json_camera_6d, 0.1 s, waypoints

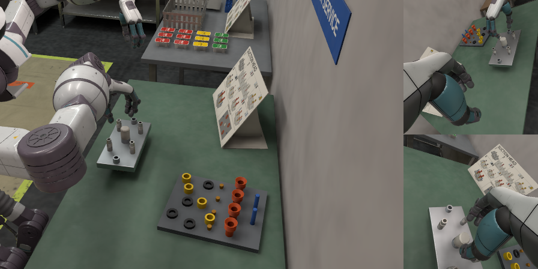R -293 -73 1409, -5 81 59, 73 -37 58, 55, tips 22 19 154, 33 95 155, 9 94 155. L -297 -396 1657, -6 80 59, -62 -49 61, 50, tips 21 -23 153, 30 -93 155, 6 -94 154. Base. Camera 981, 6 -80 -59
{"right": {"position": [-0.293, -0.073, 1.409], "rotation": [-0.685, -0.456, 0.568, 0.727, -0.375, 0.576], "gripper": 0.055, "thumb": [0.022, 0.019, 0.154], "index": [0.033, 0.095, 0.155], "middle": [0.009, 0.094, 0.155]}, "left": {"position": [-0.297, -0.396, 1.657], "rotation": [-0.784, 0.330, -0.526, -0.619, -0.495, 0.611], "gripper": 0.050, "thumb": [0.021, -0.023, 0.153], "index": [0.030, -0.093, 0.155], "middle": [0.006, -0.094, 0.154]}, "base": [0.000, 0.000, 0.000]}

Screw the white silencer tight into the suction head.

{"right": {"position": [-0.289, -0.066, 1.413], "rotation": [-0.685, -0.461, 0.565, 0.726, -0.369, 0.580], "gripper": 0.048, "thumb": [0.022, 0.025, 0.154], "index": [0.033, 0.091, 0.155], "middle": [0.009, 0.092, 0.155]}, "left": {"position": [-0.296, -0.396, 1.656], "rotation": [-0.778, 0.335, -0.532, -0.625, -0.492, 0.605], "gripper": 0.049, "thumb": [0.021, -0.023, 0.153], "index": [0.030, -0.093, 0.155], "middle": [0.006, -0.094, 0.154]}, "base": [0.000, 0.000, 0.000]}
